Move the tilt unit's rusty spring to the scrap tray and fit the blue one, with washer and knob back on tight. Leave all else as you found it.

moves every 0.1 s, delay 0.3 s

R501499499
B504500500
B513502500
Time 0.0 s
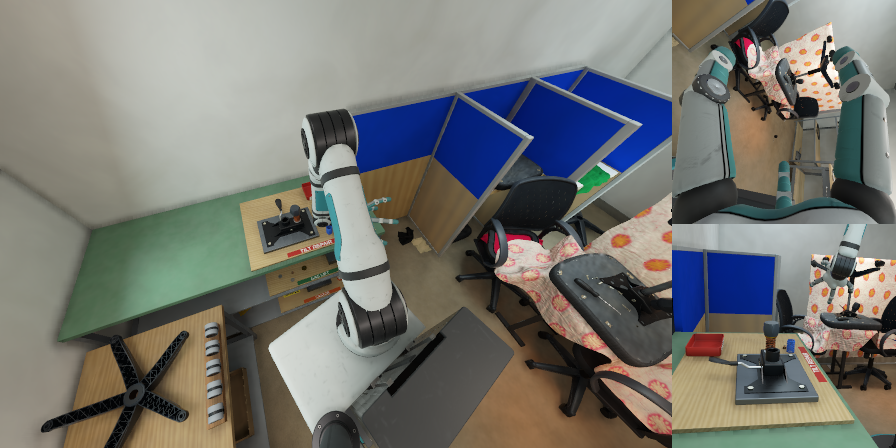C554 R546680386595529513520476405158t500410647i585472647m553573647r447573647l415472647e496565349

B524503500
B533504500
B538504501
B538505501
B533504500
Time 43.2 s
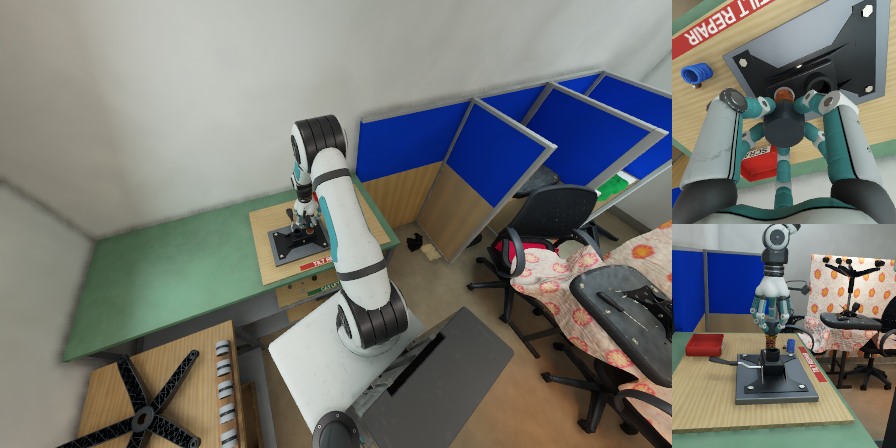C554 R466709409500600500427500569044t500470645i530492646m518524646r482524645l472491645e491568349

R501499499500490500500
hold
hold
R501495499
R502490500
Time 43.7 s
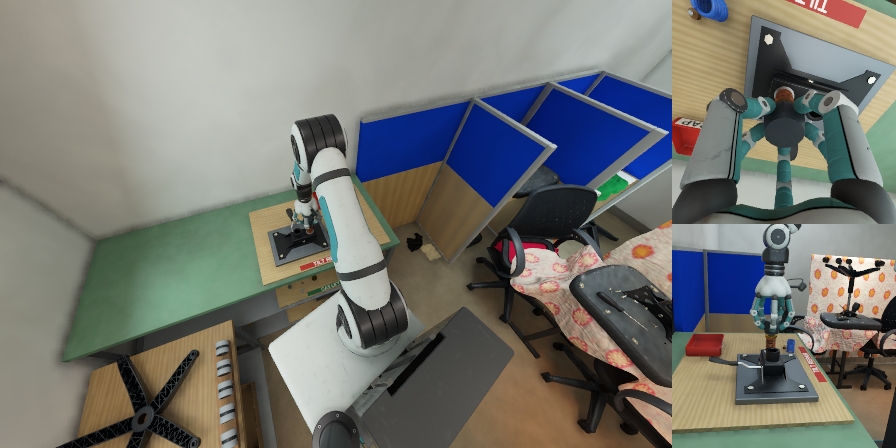C554 R466709409500600500404500528044t500470645i530491646m518524646r482524645l472491645e491568349

R506487502500504500500i460508473m476468473l536512475
R513487504500508500500
R522492509500511500500
R530498514500515500500
R535505516500517500500
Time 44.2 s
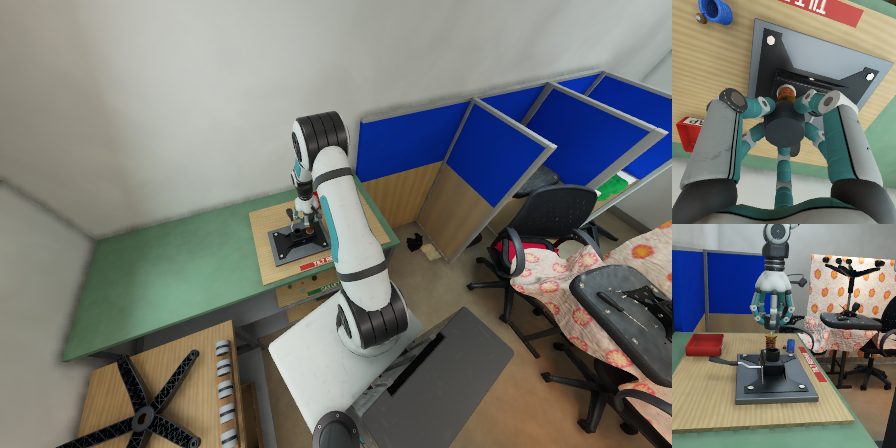C554 R469705410500600500406500534044t500470645i529491646m518524646r482524645l472491645e493565347

R536509516500517500500
R536513516500518500500
R535518515500518500500
R533524514500517499500
R530530513500517499500r526471474
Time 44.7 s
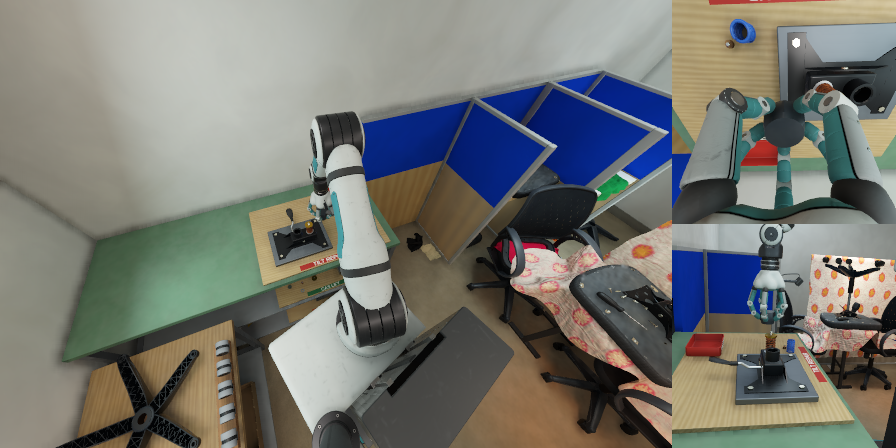C554 R487708419500600500421500562044t500470645i529491646m518524646r482524645l472491645e502569353

R525536510501517500500
R518540507501515500500
R510537504501511500500
R504531501500508500500
R501522499500505500500
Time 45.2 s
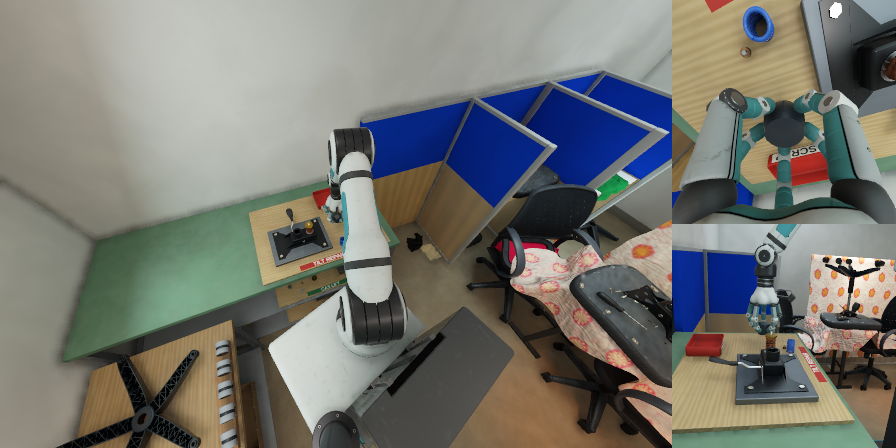C554 R501727426500600500445500583044t500470645i530491646m518524646r483524645l472491645e509584362

R500515498
R500510499m475469473r526471475l536511476
R500507499
R500503499
hold
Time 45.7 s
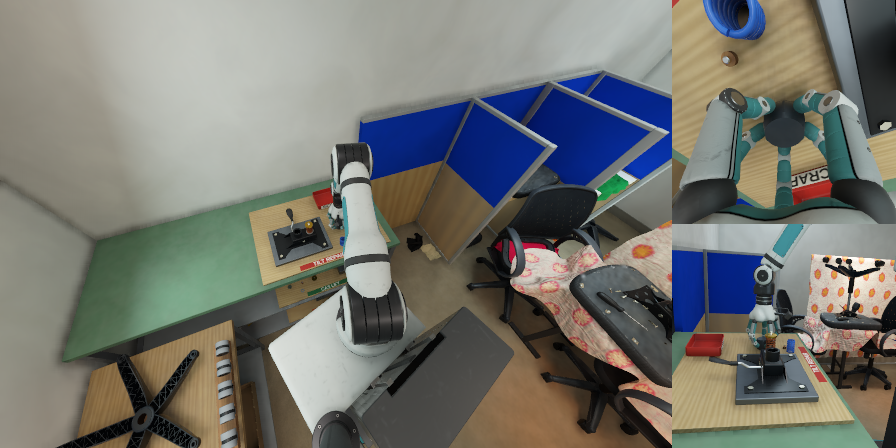C554 R503739426500600499452501588044t500470645i530491646m518524646r483524645l472491645e509594366

R500499499501500500500
hold
hold
hold
hold
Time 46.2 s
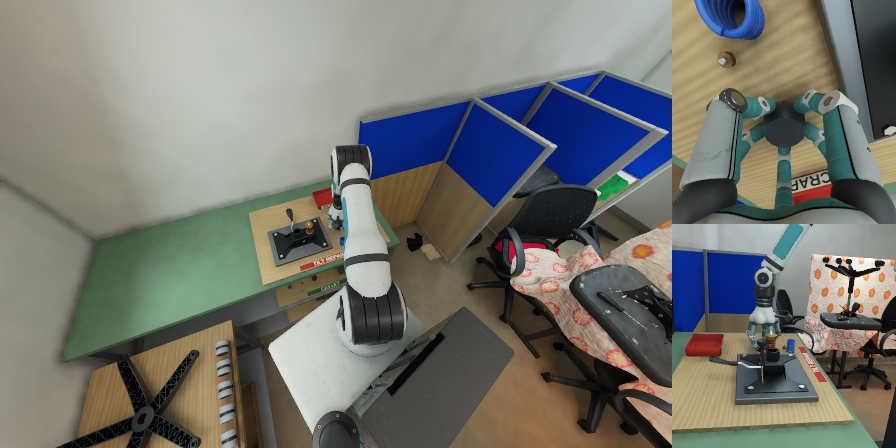C554 R503740426500600500452500588044t500470645i529491646m518524646r483524645l472491645e509595366

R499500499
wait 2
Rt500522489i468507482m479475482r520477483l529508484
R500500499500499500500t500508497i488502496m492491496r508492496l511503496
Rt500499500i500500501m500500501r500500501l500500501
Ri501500500m501500500r500501500l499500500
Rm500500499
Rt500500499i500500499m500500499r500500499l500500499
Rt500498499i502499499m501502499r499502499l498500499
R500499498500501500500t500493500i506497500m504507500r496506500l492498500
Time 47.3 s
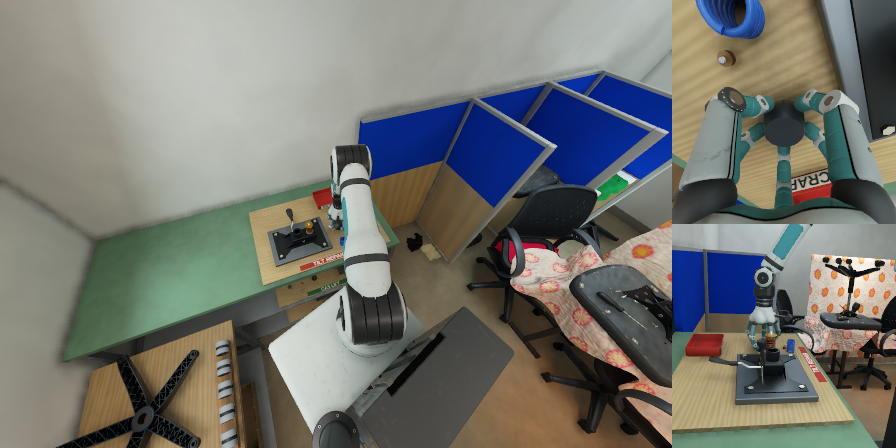C554 R502740427500600500451500587049t500467646i532491646m520526646r481526646l470490646e509595366

R500495499t500491501i508496500m505509500r494508501l490497500
R500489499t500494501i505498500m503506500r496505501l493498500
R500479499500502500500t500498501i502499501l497499501
R500470498500504500500m500500501
R496461498500507500500
R491455495500510500500m500499500
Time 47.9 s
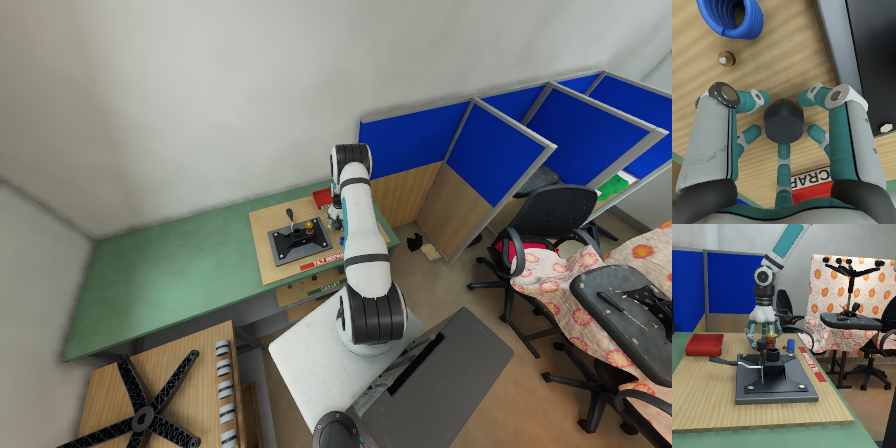C554 R502737426500600500452500588066t500459646i539487646m524534646r476533646l461488646e509591365

R482454490500511500500
R473459486500509500500
R464468482500507500500
R459476480499506500500
R457484479499505500500
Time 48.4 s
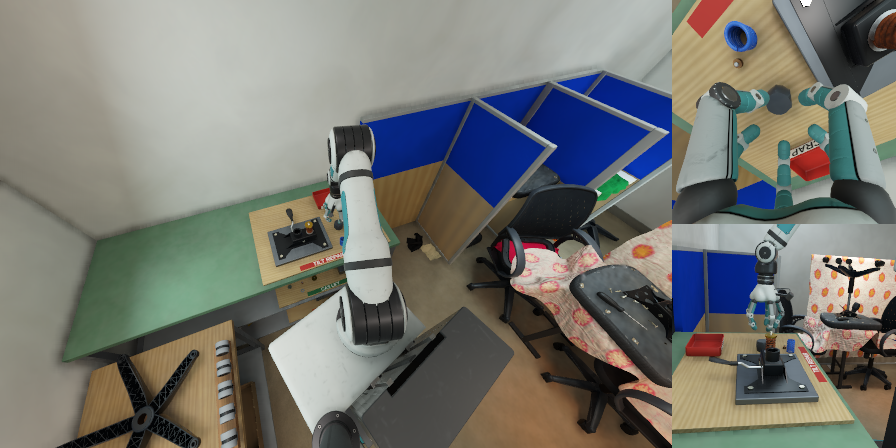C554 R496715424500600500467500594066t500459646i539487647m524533646r476533646l461488647e505573356

R457491479500505500500
R463497482500504500500
R471501485
R482502490500501501500
R490502494500501501500
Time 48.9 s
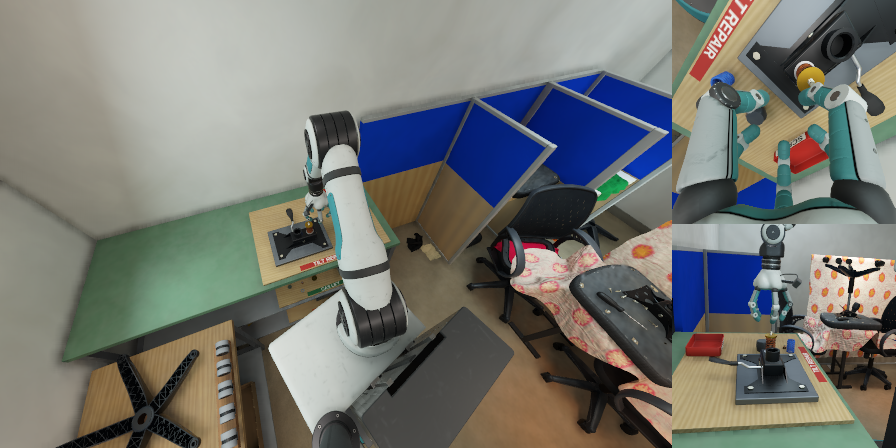C554 R474705413501600500477500597066t500459646i539487647m524533646r476533646l461488647e494566349

R496501497
hold
hold
hold
hold
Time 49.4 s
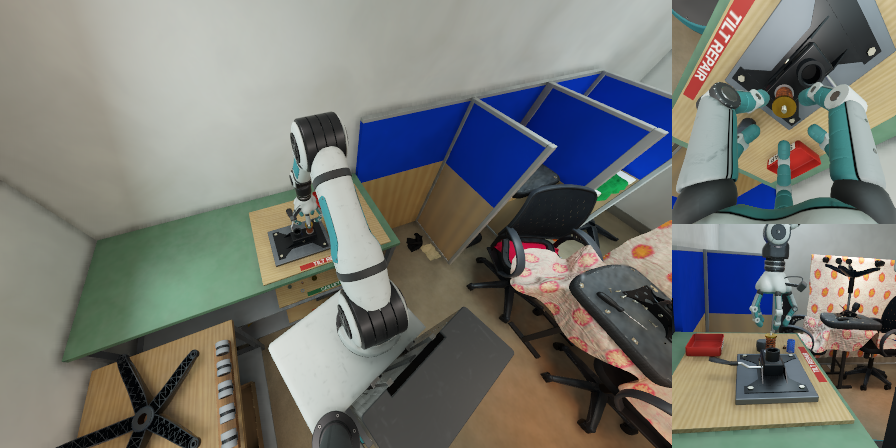C554 R466706409500600500479500598066t500459646i539487647m524533646r476533646l461488647e491566348

hold
R501503500t500501500i498501500m499499500r500499500l502500500
R501509500t500505500i495502500m497497500r502497500l505501500
R501516499i495502500l505501500
R501519499t500505500i495502499m497497500r503497500l505502499
R501517499t500504500m498496500r503497500l504501499
R500511500i496501499l504501499
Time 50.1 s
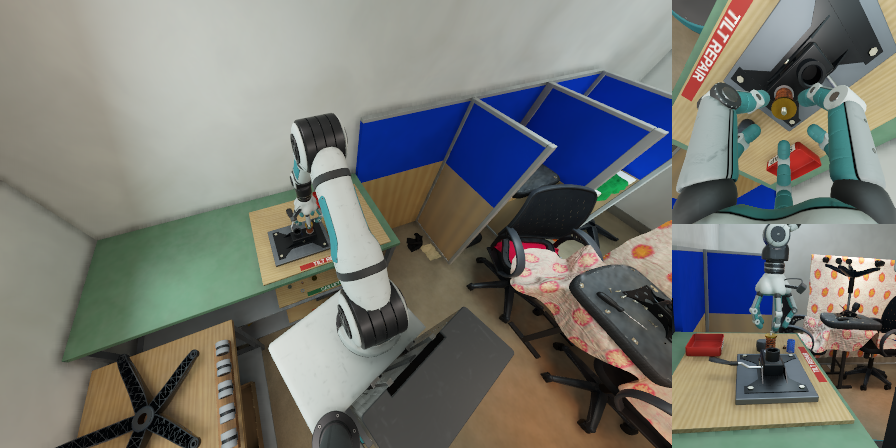C554 R466709409500600500479500598061t500462646i536488647m522531646r477531646l464488647e491569349

R501505499t500510496i485505495m492488495r508488495l515505495
Rt500500501i500500501m499499500r501499500l500500501
R501499499t500498501m501502501
hold
Rt500501500i499500500m500501501r499501501l500500501
